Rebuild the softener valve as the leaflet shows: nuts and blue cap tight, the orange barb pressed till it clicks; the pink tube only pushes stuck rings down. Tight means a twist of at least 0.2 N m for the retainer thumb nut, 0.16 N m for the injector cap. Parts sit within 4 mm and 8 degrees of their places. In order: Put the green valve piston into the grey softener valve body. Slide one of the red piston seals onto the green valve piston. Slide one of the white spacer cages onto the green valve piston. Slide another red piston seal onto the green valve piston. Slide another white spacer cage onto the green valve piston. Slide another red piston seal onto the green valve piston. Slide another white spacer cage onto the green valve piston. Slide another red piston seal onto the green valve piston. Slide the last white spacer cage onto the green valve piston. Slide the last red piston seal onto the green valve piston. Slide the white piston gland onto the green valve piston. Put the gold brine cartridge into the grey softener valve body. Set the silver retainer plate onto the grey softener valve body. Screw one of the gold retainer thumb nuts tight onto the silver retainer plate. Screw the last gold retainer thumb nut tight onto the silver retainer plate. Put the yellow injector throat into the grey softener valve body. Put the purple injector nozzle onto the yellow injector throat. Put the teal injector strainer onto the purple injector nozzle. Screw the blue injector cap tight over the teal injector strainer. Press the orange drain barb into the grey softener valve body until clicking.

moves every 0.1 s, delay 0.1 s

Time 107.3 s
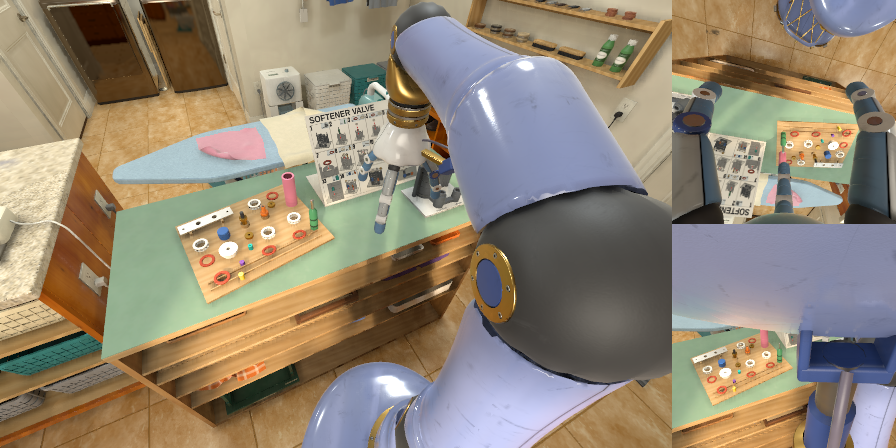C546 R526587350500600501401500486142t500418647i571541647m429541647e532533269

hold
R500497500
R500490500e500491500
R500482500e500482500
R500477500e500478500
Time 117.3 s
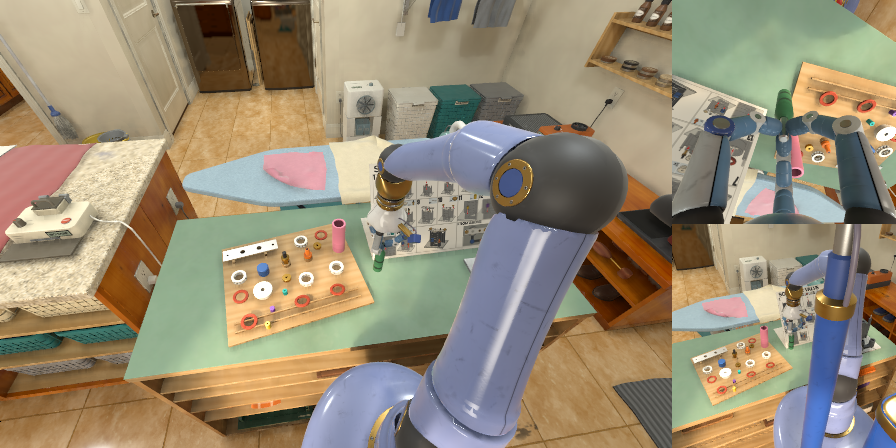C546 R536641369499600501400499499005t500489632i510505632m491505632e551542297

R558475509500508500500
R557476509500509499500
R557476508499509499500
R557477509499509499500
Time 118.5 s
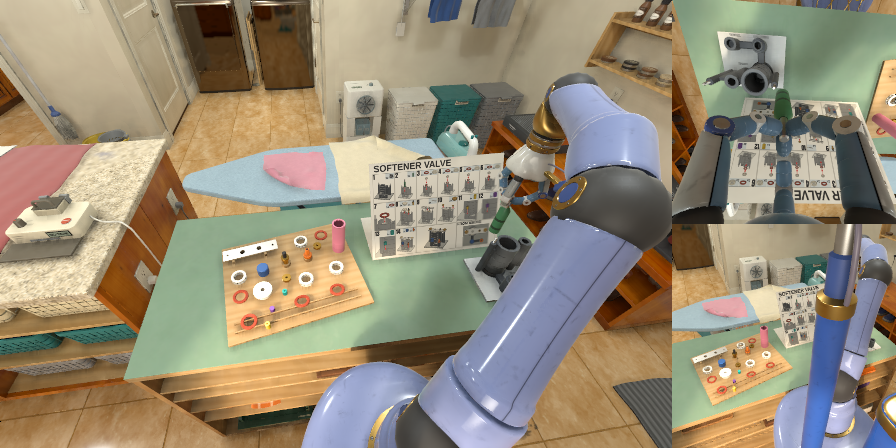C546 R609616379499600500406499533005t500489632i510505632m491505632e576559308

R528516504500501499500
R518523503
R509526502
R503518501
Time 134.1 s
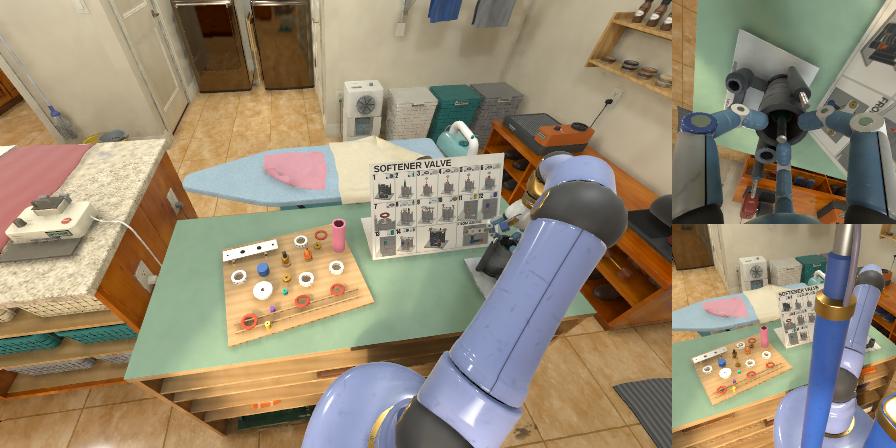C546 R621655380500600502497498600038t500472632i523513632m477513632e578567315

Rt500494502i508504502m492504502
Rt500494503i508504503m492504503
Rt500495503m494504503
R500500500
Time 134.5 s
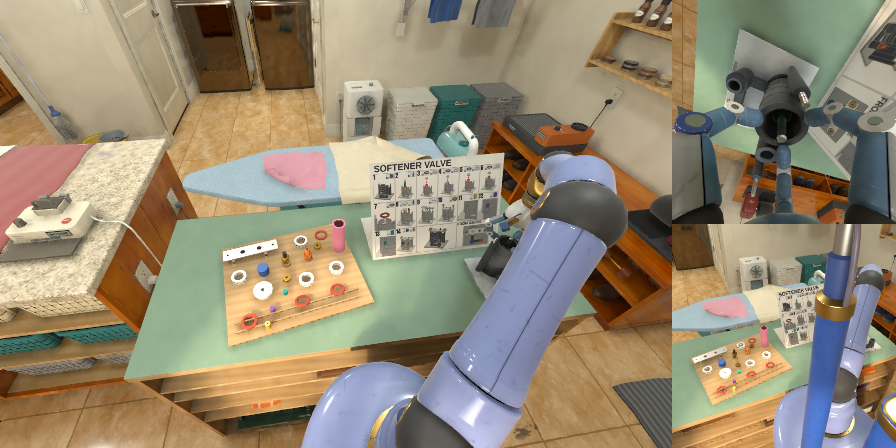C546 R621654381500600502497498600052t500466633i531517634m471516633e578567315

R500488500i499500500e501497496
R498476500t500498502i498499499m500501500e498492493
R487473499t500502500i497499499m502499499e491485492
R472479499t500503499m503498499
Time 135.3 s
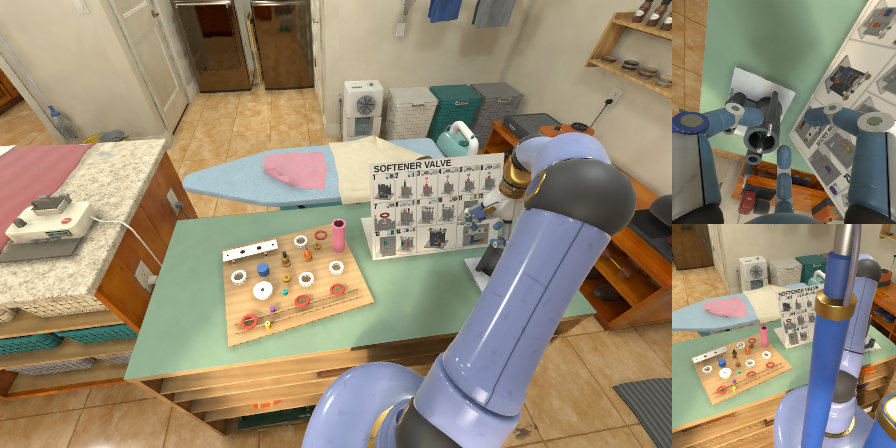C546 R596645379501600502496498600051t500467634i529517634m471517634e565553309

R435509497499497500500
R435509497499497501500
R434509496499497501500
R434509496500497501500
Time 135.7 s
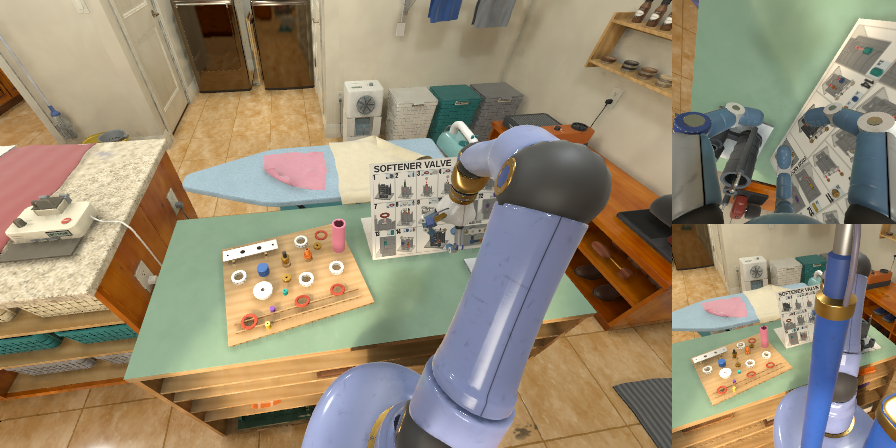C546 R571649378501600501492499600050t500467634i529517634m471517634e556549307

R435509497500497501500
R435510497499496500500
R436510498499496500500
R436509497500496501500
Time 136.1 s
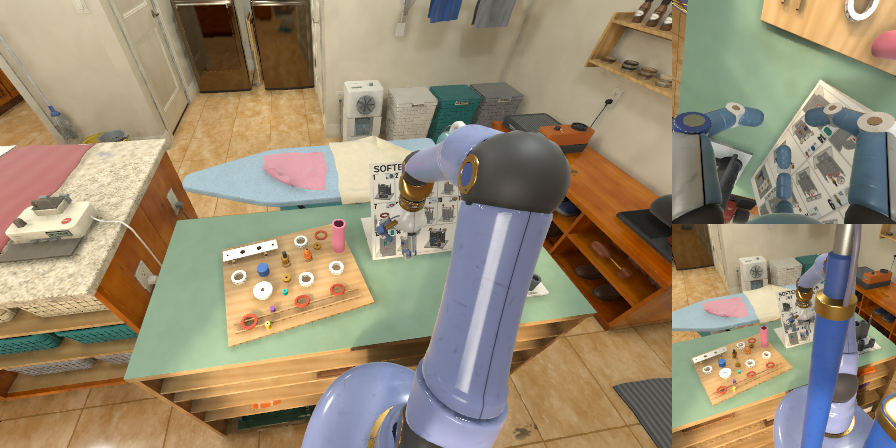C546 R539654377501600501487499599050t500467634i529517634m471517634e543547308

R434509497500496501500e481504508
R435509497500496501500
R435510497500496501500
R434510497500496500500
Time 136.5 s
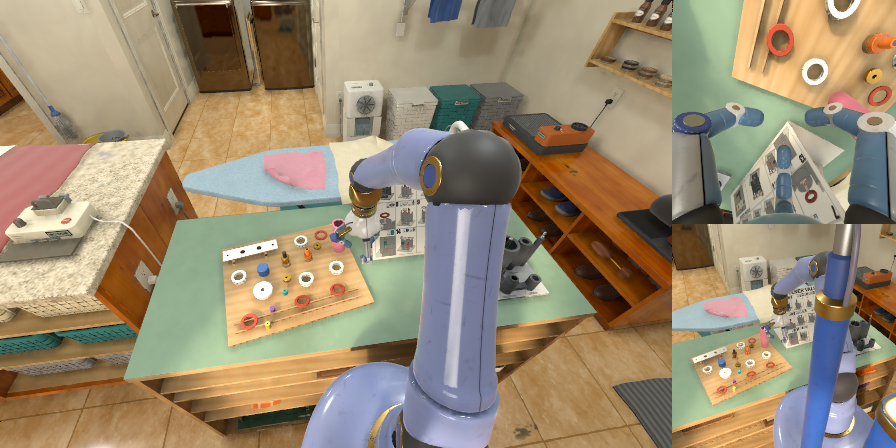C546 R510658376500600501481499598050t500467634i529517634m471517634e533549312

R435510498500496500500
R435509498500496501500
R436509497500496501500
R434510497500497501500
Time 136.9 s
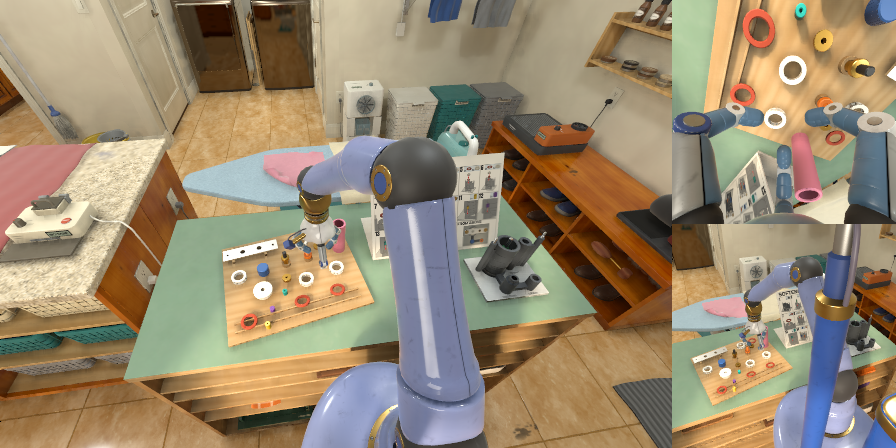C546 R485661375501600500476500597050t500467634i529517634m471517634e523553317

R434510498500497501500
R435510498500497501500
R435510497501498501500
R435511497501498500500
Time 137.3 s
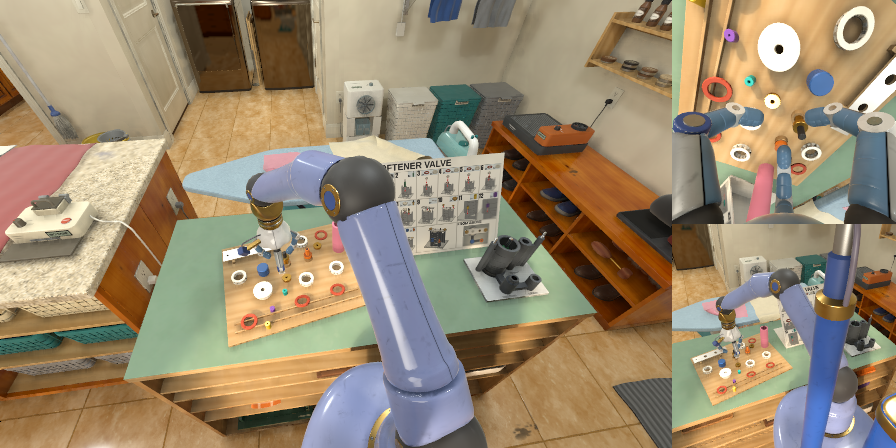C546 R453666373500600499472501596050t500467634i529517634m471517634e503566322

R438515498
R444520499501499501500
R461525499
R478525499
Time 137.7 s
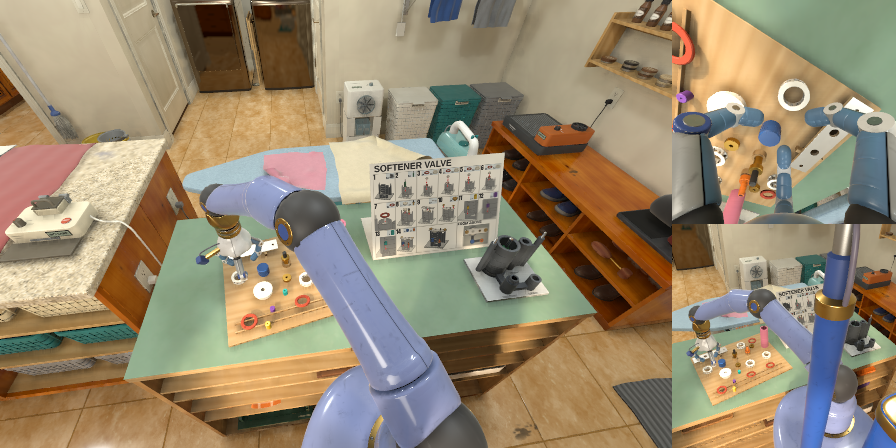C546 R430674372501600499470501595050t500467634i529517634m471517634e488582324

R491516501
R498506501
hold
hold
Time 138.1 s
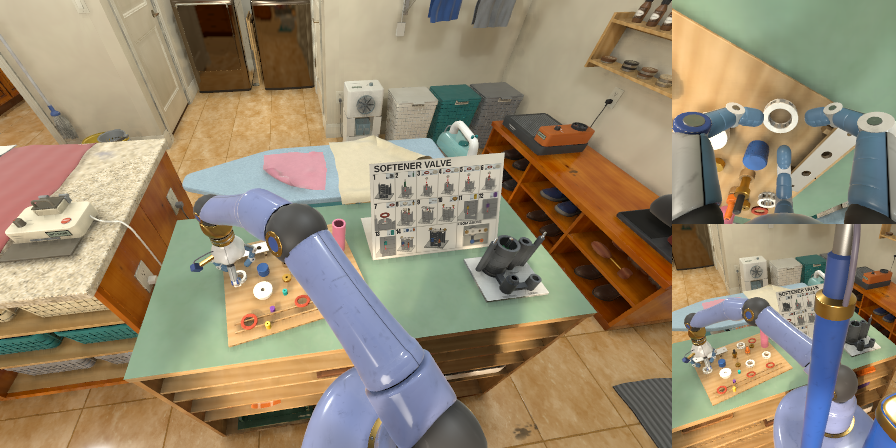C546 R428679372500600500470500595050t500467634i529517634m471517634e486585324

hold
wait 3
R501499500
hold
hold
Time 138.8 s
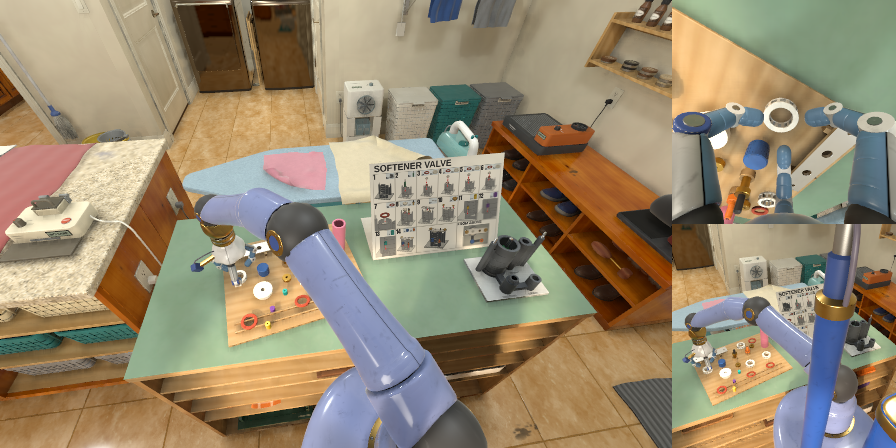C546 R428679372500600500470500595050t500467634i529517634m471517634e486585324

hold
R500506497
R500512495
R500513497
R501510499
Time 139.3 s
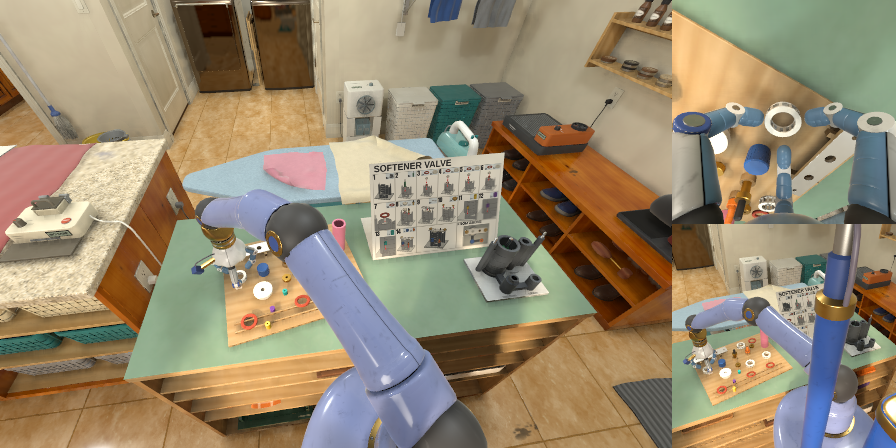C546 R428682371500600500470500595050t500467634i529517634m471517634e485586324

R501505500
R500501500
hold
hold
Rt500502499i498498499m503498499
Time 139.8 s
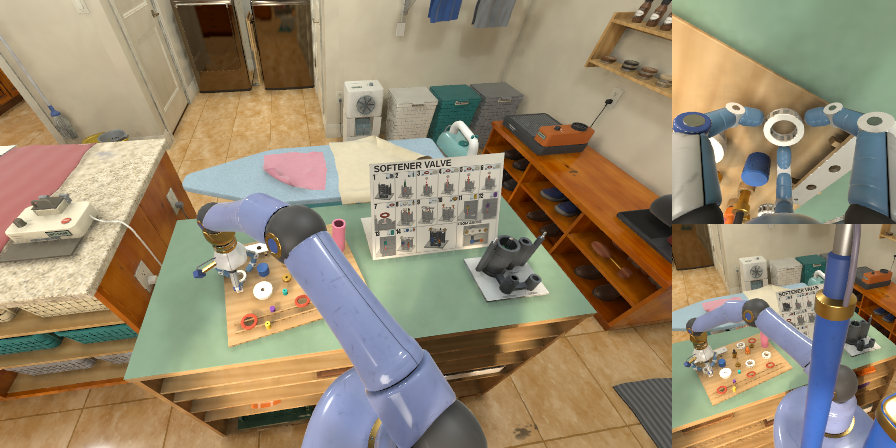C546 R428684371500600500470500595050t500467634i529517634m471517634e485587324

Rt500504499i496497499m505497499
hold
Ri496498499
Ri495498500m505497500
Ri495498500
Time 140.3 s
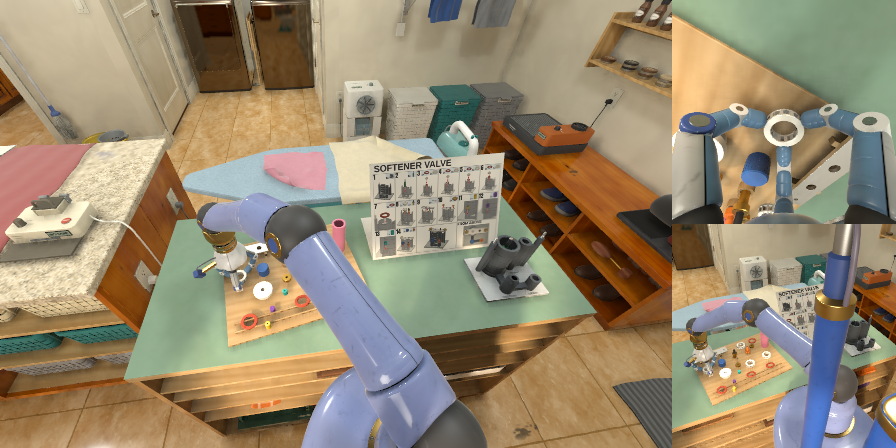C546 R428684371500600500470500595040t500471633i524514633m476514633e485587324

Rt500503499i499500499m501499499
Rt500505498i497499497m503498497
R500499500t500506498i497498497m504498497
R500494500t500504499
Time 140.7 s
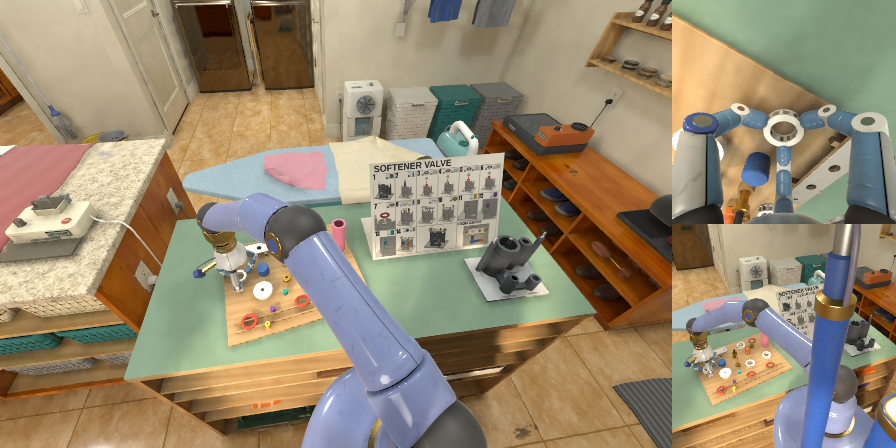C546 R428684371500600500470500595038t500473632i523514632m476513633e485587324

R502488500
R508480500
R516473500e516478500
R530471501
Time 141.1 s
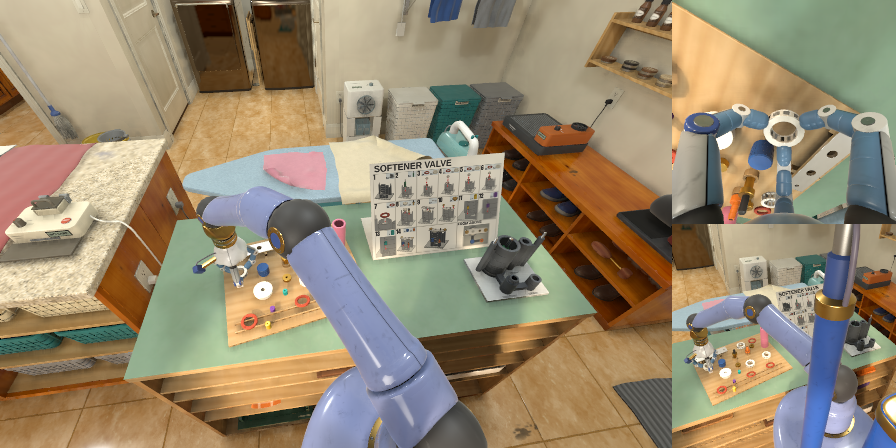C546 R431676371500600501470499595038t500473633i523513632m477514633e489580324

R545473502
R556477502499501500500
R561482502
R563486503499502499500
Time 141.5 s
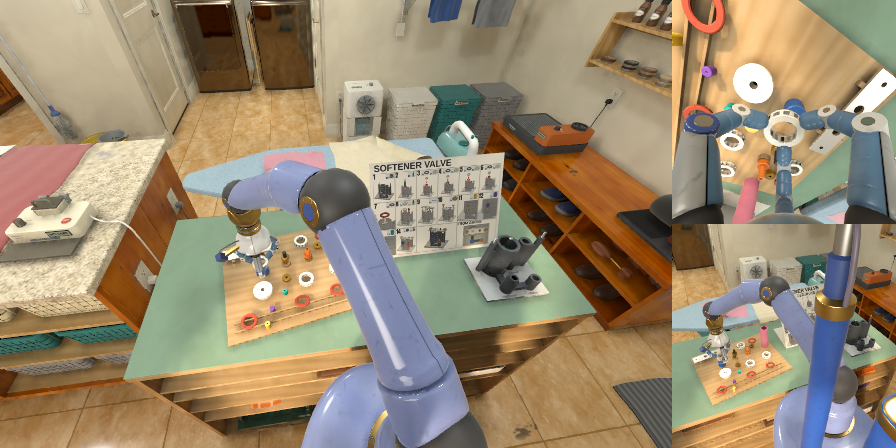C546 R450667372499600501471499596038t500473633i523513632m477514633e500568322

R563488503499503499500
R565489503499503499500i496499499m504498498
R564489503499502499500
R564489503499503500500
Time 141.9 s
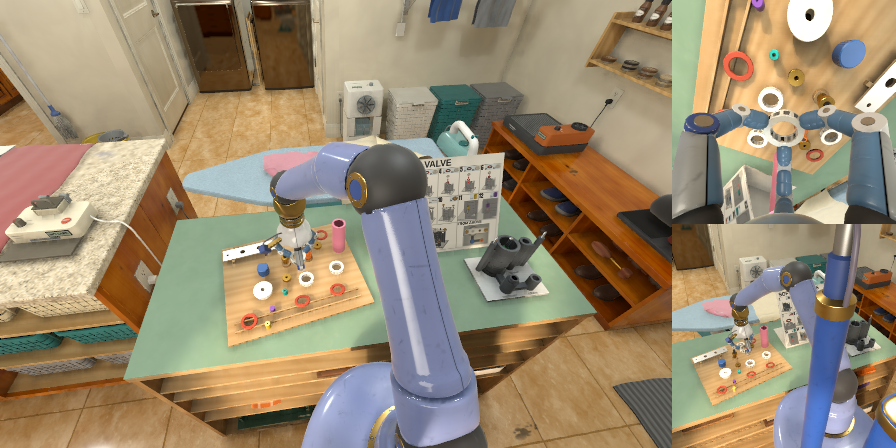C546 R481661373500600501474499597038t500473633i523514632m477514633e520554317

R563489503499503500500
R565489503500503499500
R563489503500503499500
R563489503500504499500
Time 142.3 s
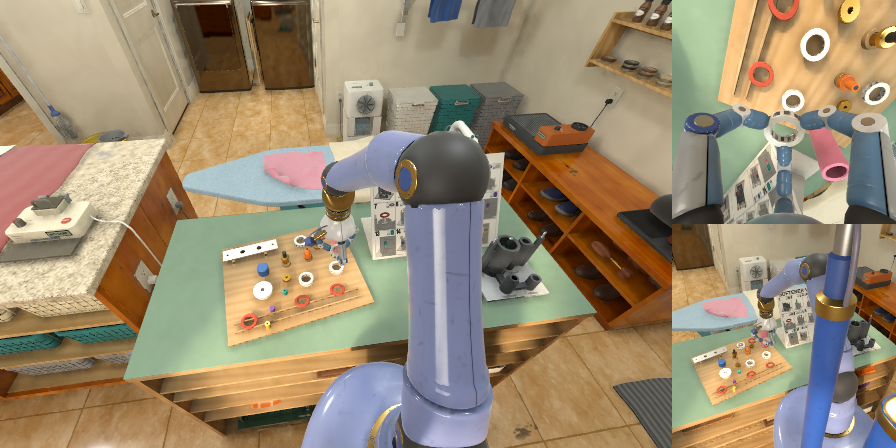C546 R508656375500600501479499598038t500473633i523514632m477514633e532548311

R564490503499504500500
R562490503499503500500
R563489503500503499500
R563489503500504499500e524499494
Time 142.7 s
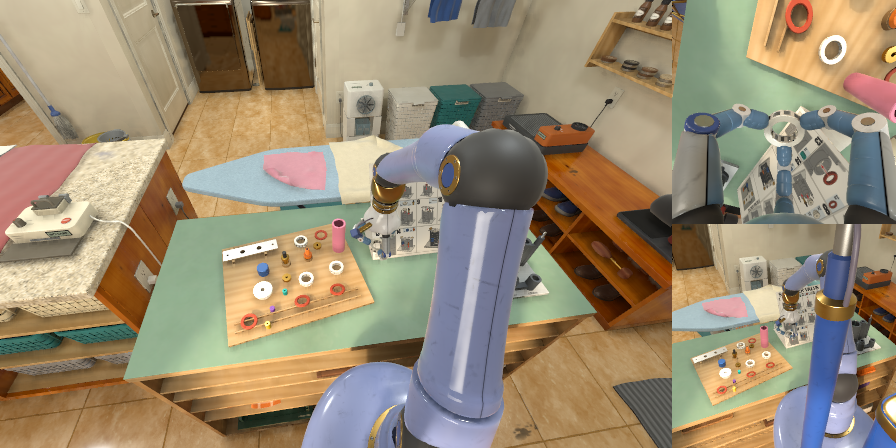C546 R536652376500600501484499599038t500473633i523514632m477514633e542546307

R562490503500504500500
R564490504500503500500
R563489503500503499500
R564489503500503499500
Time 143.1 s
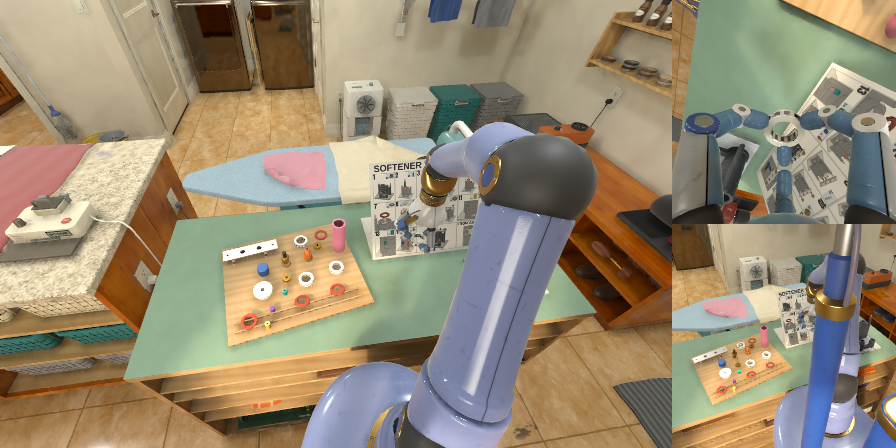C546 R560648377499600501488499599038t500473633i523514632m477514633e550546306

R563490503500503499500
R563490504
R563490504500502500500
R563491503
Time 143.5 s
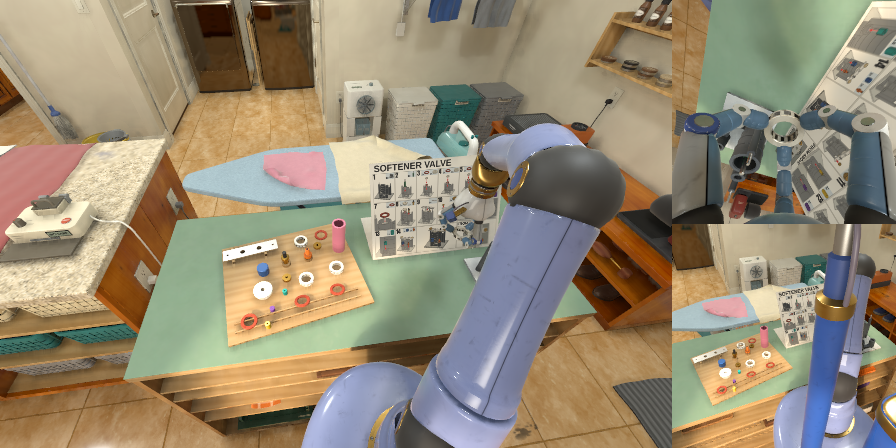C546 R587643379500600500492500600038t500473633i523514632m477514633e560550307

R563492503500502499500
R559497503t500503498m504499499
R552504503
R536512502
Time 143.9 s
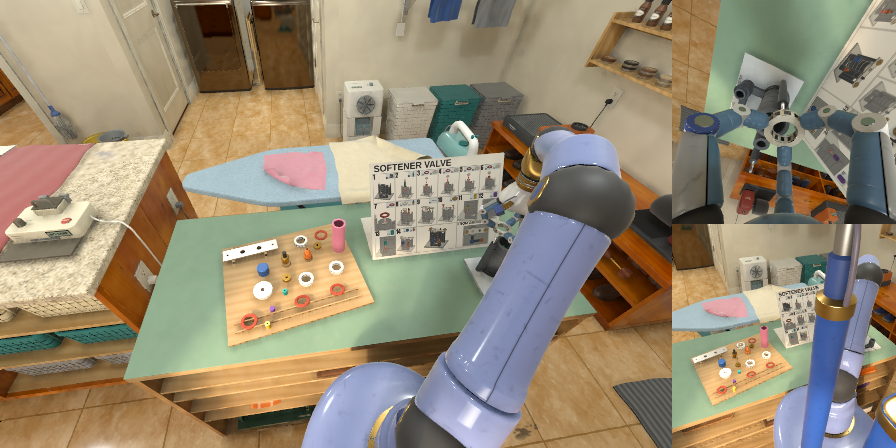C546 R613641380499600500494500600038t500474633i523514632m477514633e572559311

R520518501
R507513501501500499500
hold
R500500500
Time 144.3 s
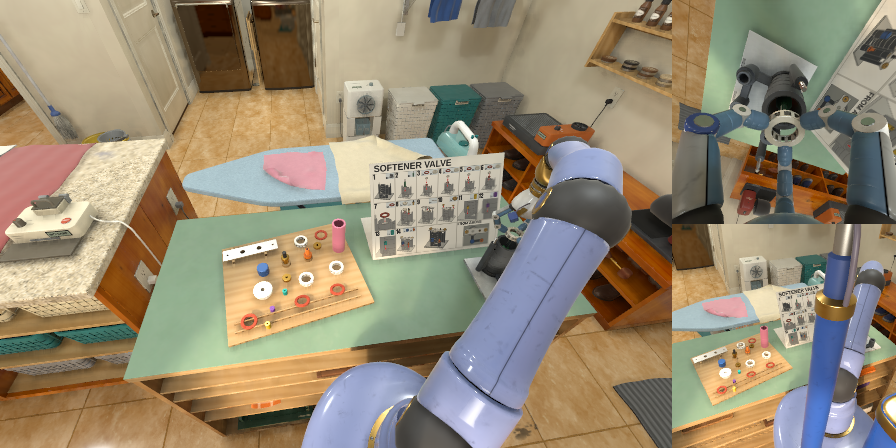C546 R622647380500600500494500600038t500474632i523514632m477515633e577566314

hold
R500501500
R499507499502500499500
R498514498503500497500
R498514498
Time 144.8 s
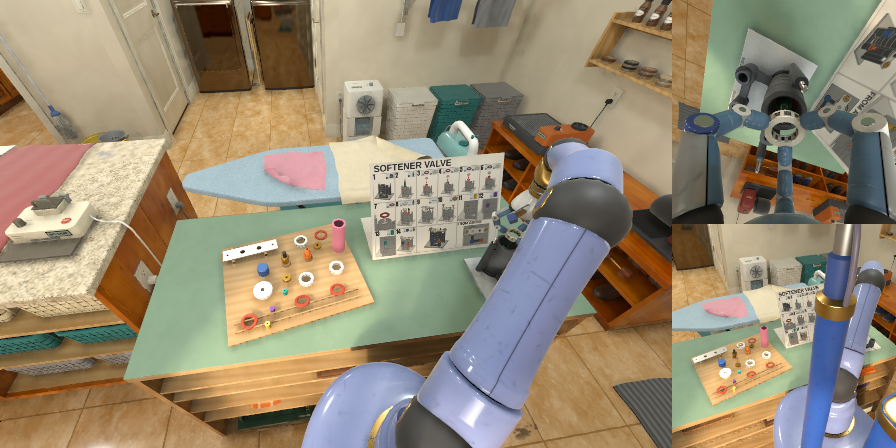C546 R621649380501600502494498600038t500474632i523514632m477515633e577564313

R499512499501500499500
R500510500
R500508500
R500504500
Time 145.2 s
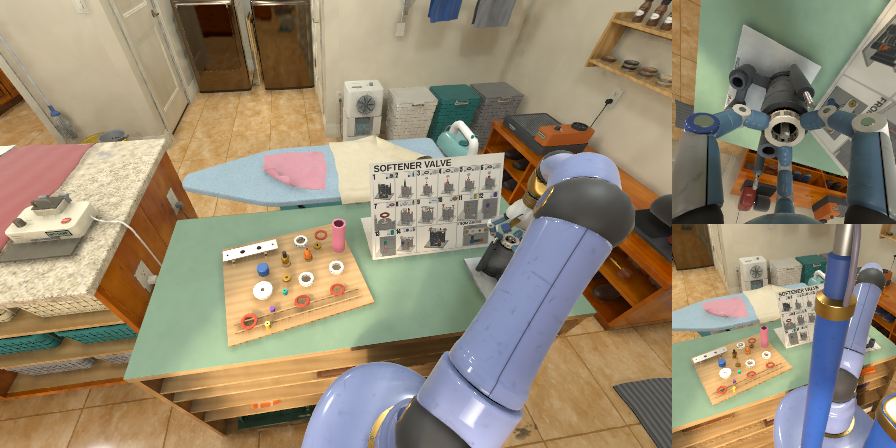C546 R621654380503600504494497600038t500474632i523514632m477515633e577565313

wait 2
Rt500501500i498500500m502499499
Rt500500501i499500500m501500500
Rt500499500i501500500m499500500
Rt500498500i502501500m499501500
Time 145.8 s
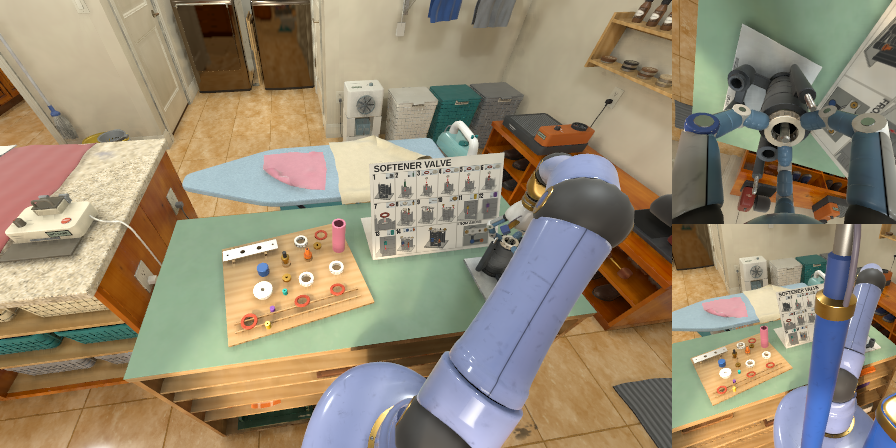C546 R621654380503600504494497600039t500474632i523515633m476515633e577565313

Rt500497500i502501500m498501500
Rt500497500i503502500m497502500
Rt500496500i504502501m496502500
Rt500496500i504502501
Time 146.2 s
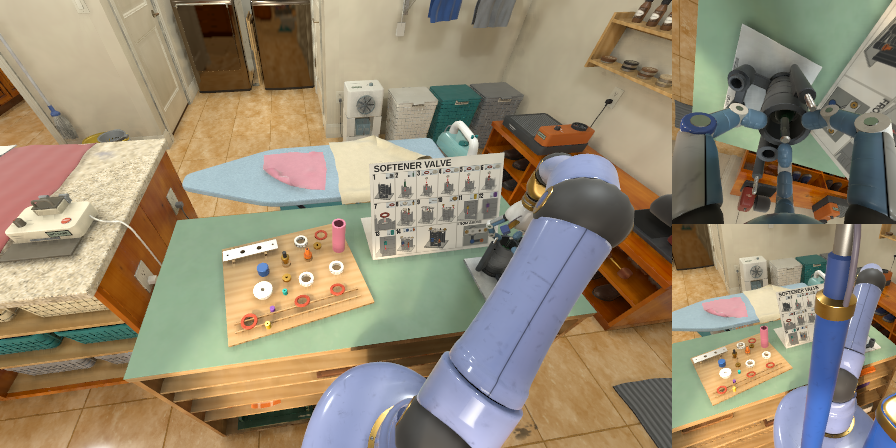C546 R621654380503600504494497600045t500470632i526516632m474516633e577565313

Rm497502500
Rt500499501i503502502m500501500
R500492500t500501500m501500500
R500476500
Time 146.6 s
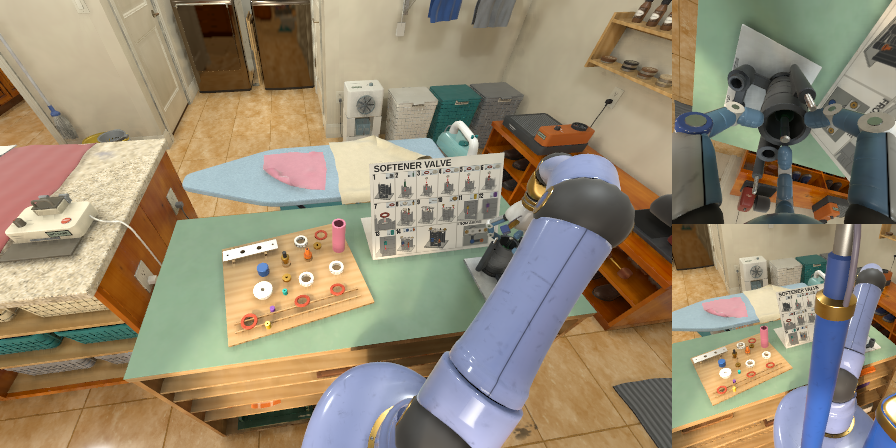C546 R621653380503600504494497600050t500468633i529517633m472518633e577565313

R498462500t500501500i500499500m500499500
R495455498i499499499
R491454496t500499501m500499500
R486457493i499499499
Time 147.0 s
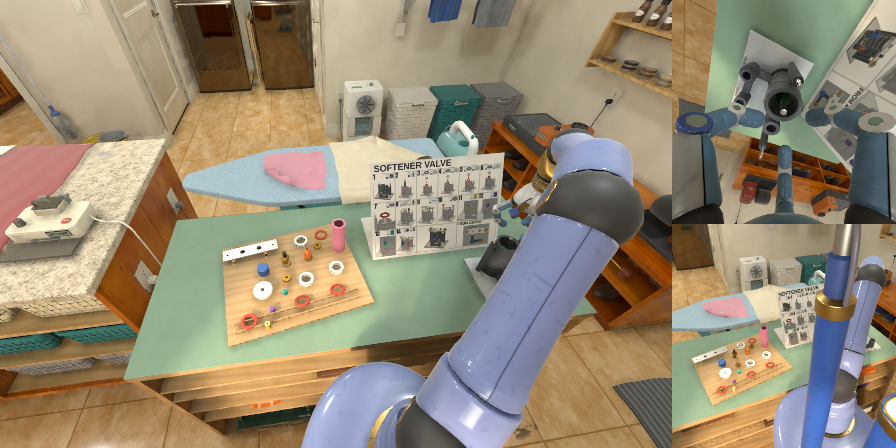C546 R620638379503600504494496600049t500469633i529517633m472517633e574560310

R480460491499499500500
R474464488
R467468486499498501500e481477478
R461474484
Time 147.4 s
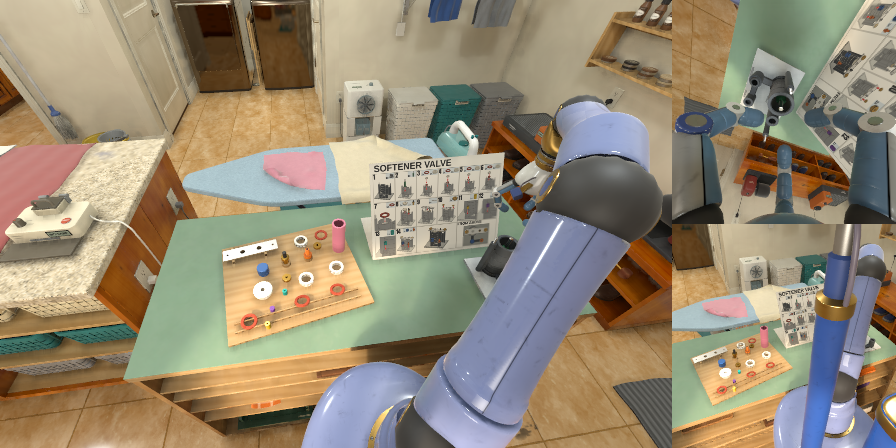C546 R608620374503600504492496600049t500468633i528516633m472517633e565549302

R455478483499498501500
R448483484499498501500
R442488486499497501500
R439493490499497501500
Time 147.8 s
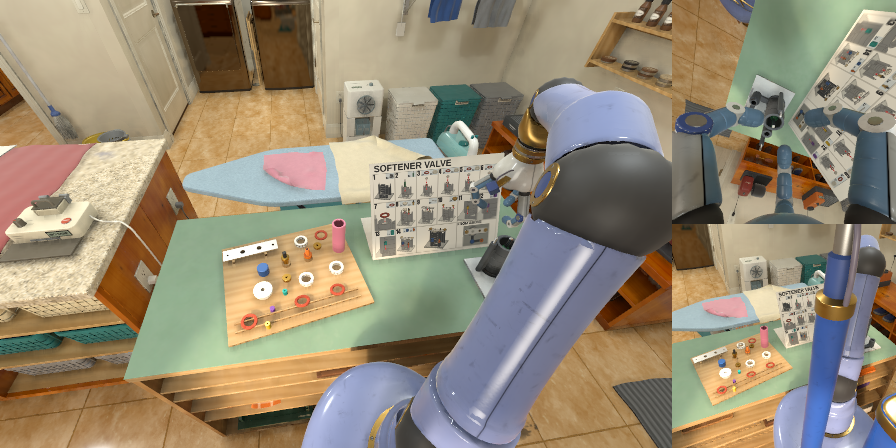C546 R590613368503600504489497599049t500468633i528516633m472517633e556542293

R436498497499497501500
R433501504499496501500
R434504511498496501500
R436507517499496501500
